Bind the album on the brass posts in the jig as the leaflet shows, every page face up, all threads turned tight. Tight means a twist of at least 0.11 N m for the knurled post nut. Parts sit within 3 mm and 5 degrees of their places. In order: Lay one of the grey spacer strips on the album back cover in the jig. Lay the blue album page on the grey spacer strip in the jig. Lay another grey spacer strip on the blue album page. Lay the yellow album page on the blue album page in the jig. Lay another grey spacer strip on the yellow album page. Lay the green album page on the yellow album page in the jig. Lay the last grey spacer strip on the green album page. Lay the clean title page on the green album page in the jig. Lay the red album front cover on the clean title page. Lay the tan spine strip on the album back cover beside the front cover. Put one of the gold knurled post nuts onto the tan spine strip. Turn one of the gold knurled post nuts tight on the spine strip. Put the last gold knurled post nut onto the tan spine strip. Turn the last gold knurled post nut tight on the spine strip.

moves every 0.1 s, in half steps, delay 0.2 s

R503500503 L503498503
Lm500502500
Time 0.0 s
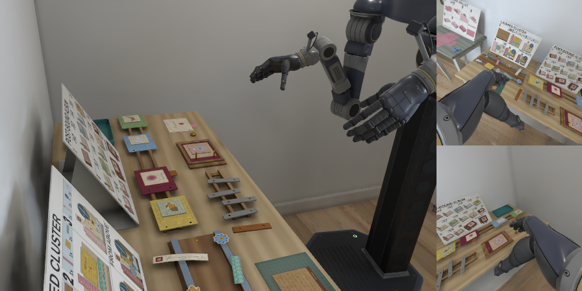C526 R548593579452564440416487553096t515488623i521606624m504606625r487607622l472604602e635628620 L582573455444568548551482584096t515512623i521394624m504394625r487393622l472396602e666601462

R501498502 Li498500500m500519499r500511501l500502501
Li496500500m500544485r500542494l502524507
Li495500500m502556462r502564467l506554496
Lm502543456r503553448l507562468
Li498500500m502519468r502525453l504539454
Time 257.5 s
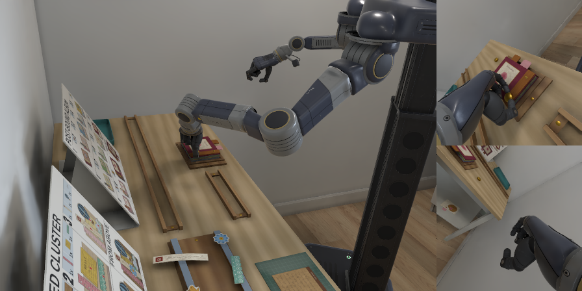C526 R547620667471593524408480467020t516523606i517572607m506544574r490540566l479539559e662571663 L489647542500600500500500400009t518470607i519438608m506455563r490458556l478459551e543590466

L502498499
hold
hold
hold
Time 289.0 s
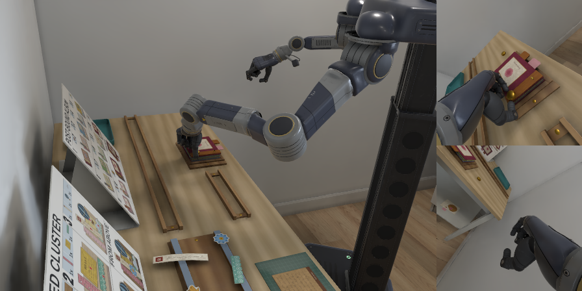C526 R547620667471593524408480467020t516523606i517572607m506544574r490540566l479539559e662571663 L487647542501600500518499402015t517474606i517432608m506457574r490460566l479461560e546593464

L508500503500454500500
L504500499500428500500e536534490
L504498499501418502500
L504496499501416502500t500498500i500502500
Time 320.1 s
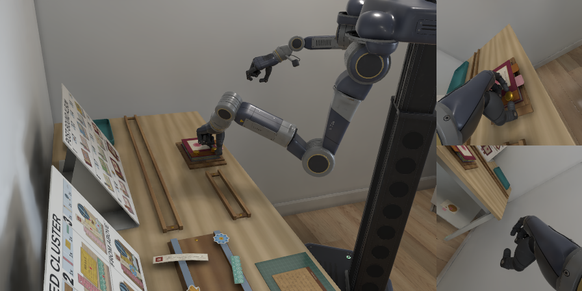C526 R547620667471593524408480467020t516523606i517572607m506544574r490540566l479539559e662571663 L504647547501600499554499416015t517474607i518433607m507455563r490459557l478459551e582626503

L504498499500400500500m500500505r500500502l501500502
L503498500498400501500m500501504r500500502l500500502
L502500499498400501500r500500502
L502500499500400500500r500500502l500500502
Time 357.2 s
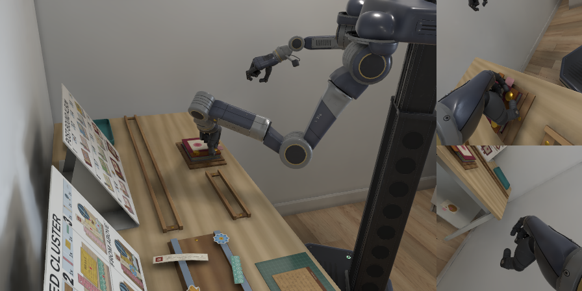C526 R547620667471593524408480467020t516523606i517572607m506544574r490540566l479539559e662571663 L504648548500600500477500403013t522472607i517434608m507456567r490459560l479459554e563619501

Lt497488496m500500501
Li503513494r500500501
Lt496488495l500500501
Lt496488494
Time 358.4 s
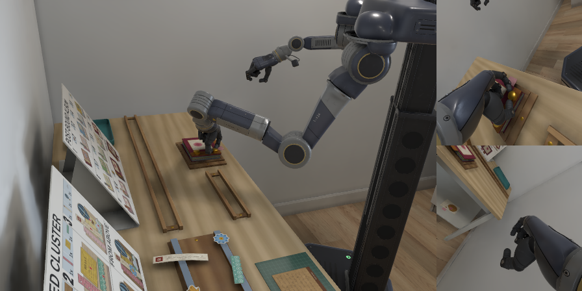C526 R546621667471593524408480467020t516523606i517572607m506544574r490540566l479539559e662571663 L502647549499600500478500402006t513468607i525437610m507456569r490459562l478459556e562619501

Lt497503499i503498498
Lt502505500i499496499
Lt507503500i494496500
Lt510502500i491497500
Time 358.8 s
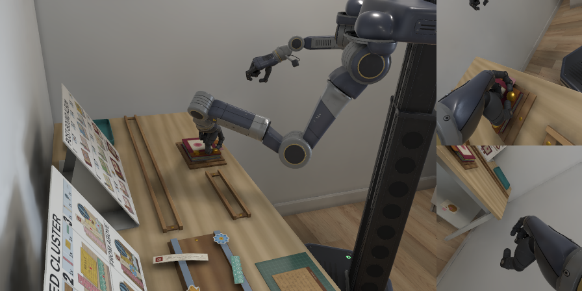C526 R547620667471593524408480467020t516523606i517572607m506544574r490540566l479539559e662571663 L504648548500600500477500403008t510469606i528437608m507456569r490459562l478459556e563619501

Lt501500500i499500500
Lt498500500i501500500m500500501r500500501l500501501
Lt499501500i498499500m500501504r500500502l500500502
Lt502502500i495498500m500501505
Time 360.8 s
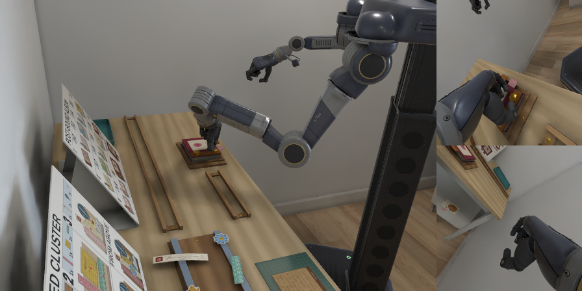C526 R547620667471593524408480467020t516523606i517572607m506544574r490540566l479539559e662571663 L503642547499600501477500403014t517474606i517433608m507457574r490460566l479461559e562618501

L511474437511480525500
L510478435510480526500
L509480437507480526500
L508482440504484520500
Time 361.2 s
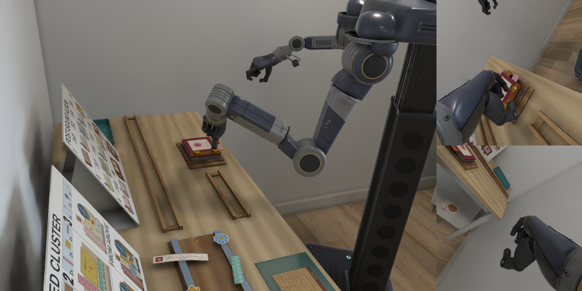C526 R547620667471593524408480467020t516523606i517572607m506544574r490540566l479539559e662571663 L505635536482598507491505401014t517474606i517433608m507457574r490460566l479461559e571623498

L508484445503490513500
L505486454502494509500
L504488462
L503492479
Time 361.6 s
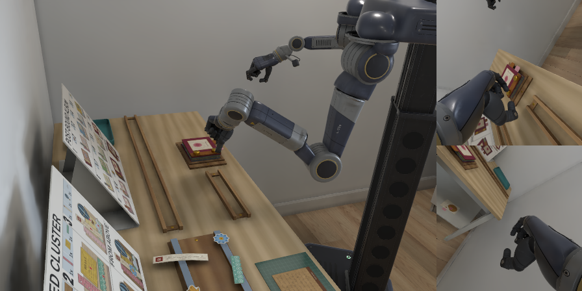C526 R547620667471593524408480467020t516523606i517572607m506544574r490540566l479539559e662571663 L506631524468594507500508400014t517474606i517433608m507457574r490460566l479461559e581626496

L502496493
hold
hold
hold
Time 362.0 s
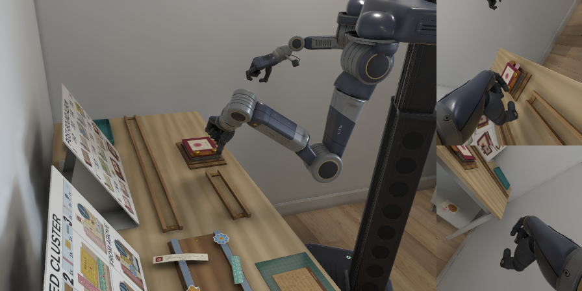C526 R547620667471593524408480467020t516523606i517572607m506544574r490540566l479539559e662571663 L506630520467594507501508400014t517474607i517433608m507457574r490460566l479461559e581626496

hold
hold
hold
hold
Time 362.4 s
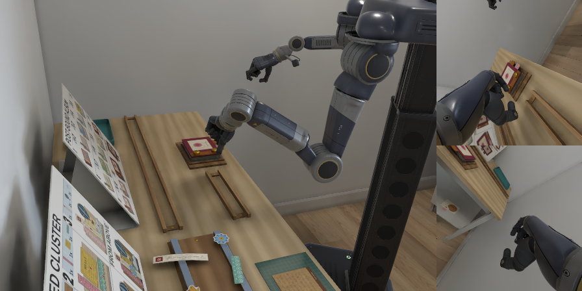C526 R547620667471593524408480467020t516523606i517572607m506544574r490540566l479539559e662571663 L506630520467594507501508400014t517474607i517433608m507457574r490460566l479461559e581626496

hold
hold
hold
hold
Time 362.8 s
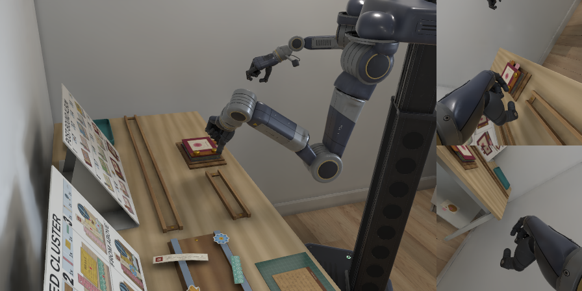C526 R547620667471593524408480467020t516523606i517572607m506544574r490540566l479539559e662571663 L506630520467594507501508400014t517474607i517433608m507457574r490460566l479461559e581626496

done
